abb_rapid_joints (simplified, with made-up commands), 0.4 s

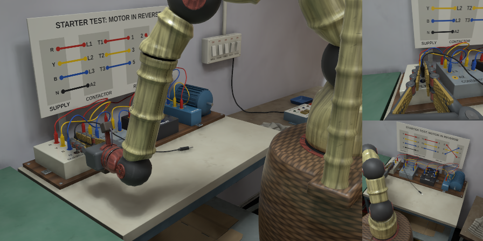R joints -40 30 63 72 -132 77 -10, 672 282 108, 99 -10 -7, -10 -99 0, 11. Torso joints 302. Base. Camera -239 847 561, 63 -69 -35, -74 -67 -1
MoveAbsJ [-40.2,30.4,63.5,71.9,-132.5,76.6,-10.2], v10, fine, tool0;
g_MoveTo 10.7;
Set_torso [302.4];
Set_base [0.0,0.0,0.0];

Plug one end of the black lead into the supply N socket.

MoveAbsJ [-40.3,31.1,63.5,71.4,-132.4,76.8,-10.1], v20, fine, tool0;
g_MoveTo 0.0;
